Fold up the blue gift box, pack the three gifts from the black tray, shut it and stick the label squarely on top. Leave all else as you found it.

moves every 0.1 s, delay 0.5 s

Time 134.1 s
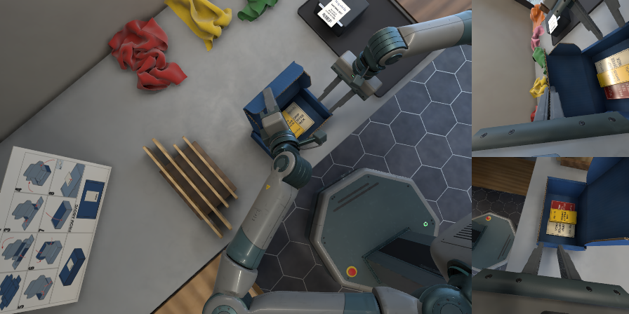C585 R570761314468590471432500573036e675707348 L522730317484548586538584460002e498703182

hold
hold
hold
L504498497492500492500
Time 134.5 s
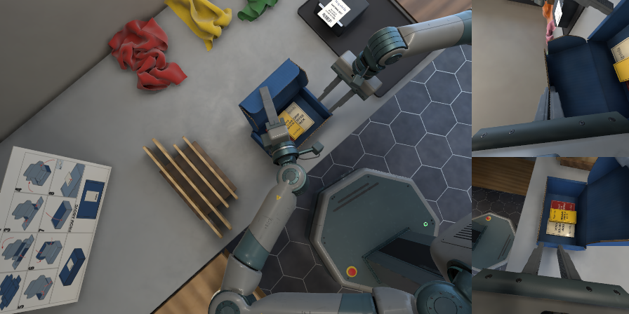C585 R570761314468590471432500574036e675706348 L520733319476526594520595479002e500711179

L508493493484500485500
L512489488478500479500
L515486485476500477500
R504518499 L516485484476500477540
L513489487482500482540
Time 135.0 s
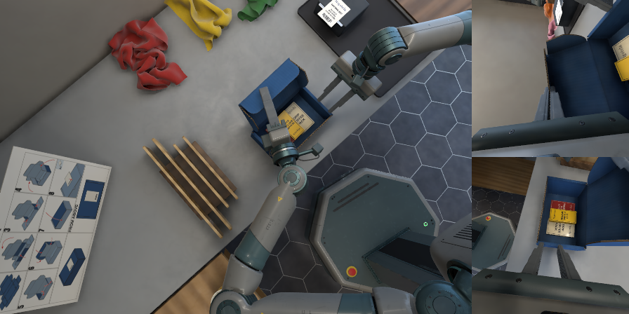C585 R570761314468590471432500574036e675706348 L520733319476524594519596480002e500712179

L509492493489500489540
R504518499 L505496497495500495532
hold
hold
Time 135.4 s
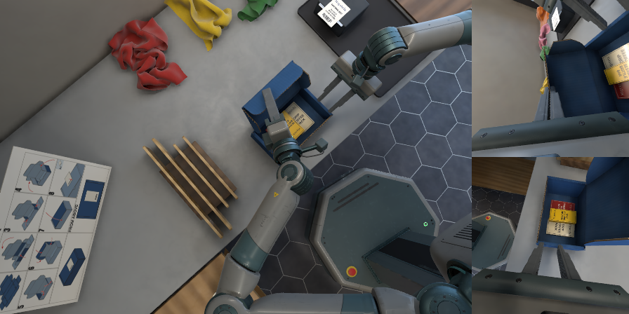C585 R570761315468590471432500573036e675706348 L524730315484549586538583460002e497698182

L501500500499500499515
L502503500494501493500
L504506501487502484514
L506508501482502477500
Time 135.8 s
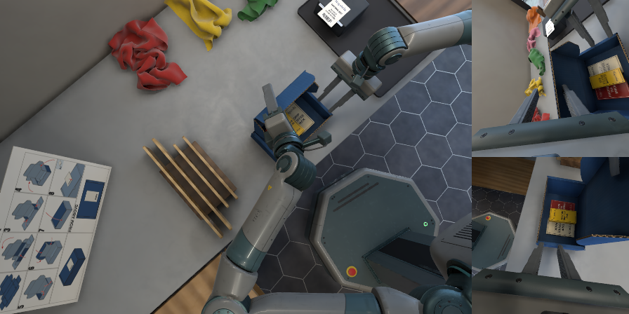C585 R570761315468590471432500573036e675706348 L526728313490561578547572450070e496694184

L509507501479502473515
L510506500478502472500
L511505499478503472508
L515504496479503472500
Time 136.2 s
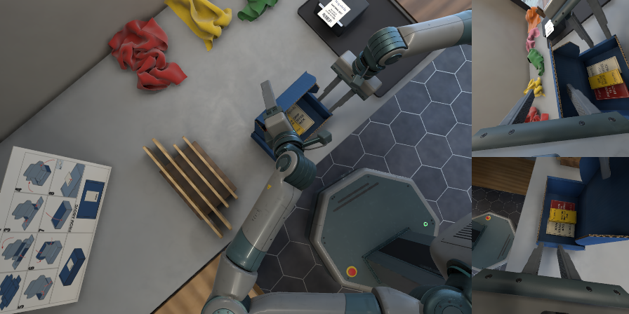C585 R570761315468590471432500573036e675706348 L526728312492563577549570448085e496694184

L520503492480502474500
L528503486481501476500e502500521
L536502481483501479500
L540503476484500481500
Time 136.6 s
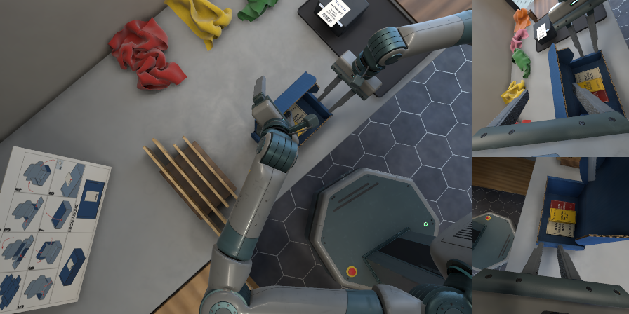C585 R570761315468590471432500573036e675706348 L528731312514579560564539434122e496690193

L542505472486500484500
L542509468488500487500
L539513466491501490460
L529512473494501494460
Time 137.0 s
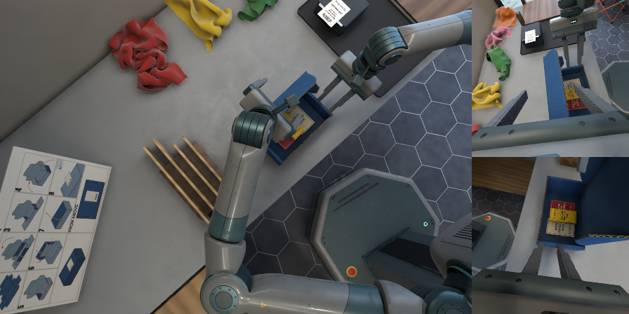C585 R570761315468590471432500573036e675706348 L533732310536582544568509428122e496691198

L518508483497501497460
L508503493499500499478
hold
hold
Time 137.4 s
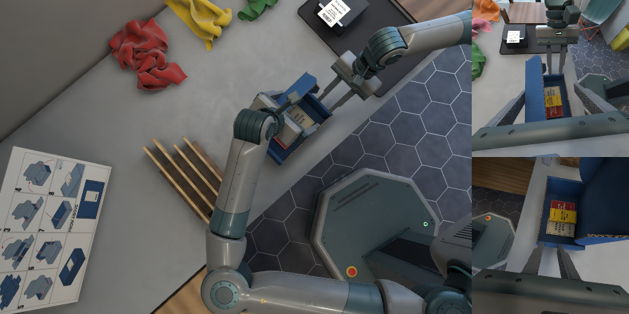C585 R570761315468590471432500573036e675706348 L546733302551580531568485428122e496692199

R503519499 L499506501
L500508500503500504500
L501510499509500510493e499497487
L502512498514500514504
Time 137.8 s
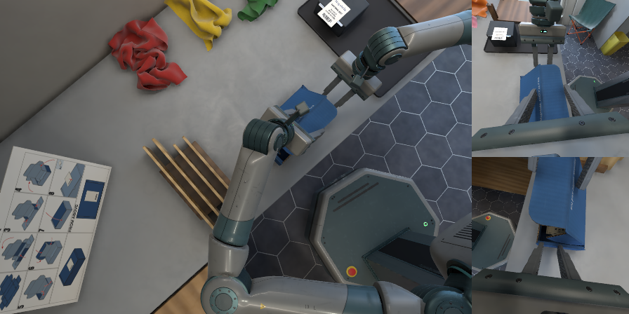C585 R570761315468590471432499574036e675706348 L553735295555579528567479428066e496693195

L503512498516500517500
L502514498517499517500
L501516499518500517500
R504519499 L499519502517500516500
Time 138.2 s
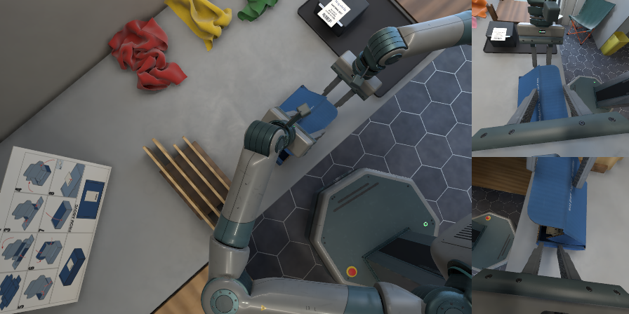C585 R570761315468590471432500574036e675707348 L553736295554579529567481428066e496693193

L496523505515500515500
L491525510
L487527514503500504500
L485527516495499497500
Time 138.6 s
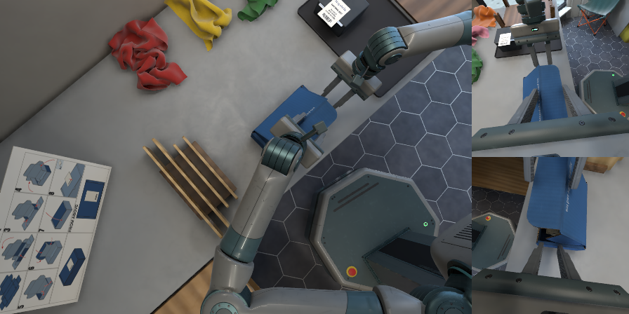C585 R570761315468590471432500573036e675707348 L554739294539581544568507427064e496693185

L485528516490499492500
L493530508490499493490
R504520499 L502529499493499496500
L509519491495499497500
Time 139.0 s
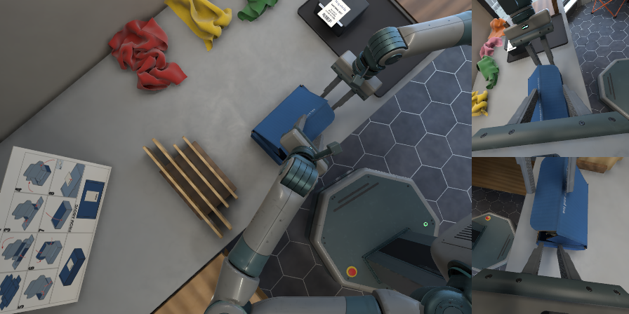C585 R570761315468590471432500574036e675707348 L554743294528577557565529430066e496696181

R504519499 L510513490496499497500
hold
L504505497497500498500
R504518499
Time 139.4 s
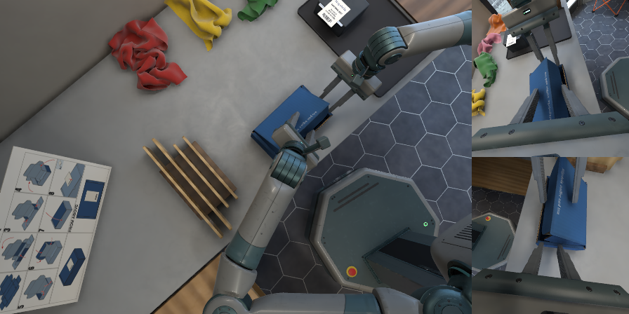C585 R570761315468590471432500574035e675707348 L550750298531578554566523428059e497698184

hold
hold
L501500500500500500500
hold
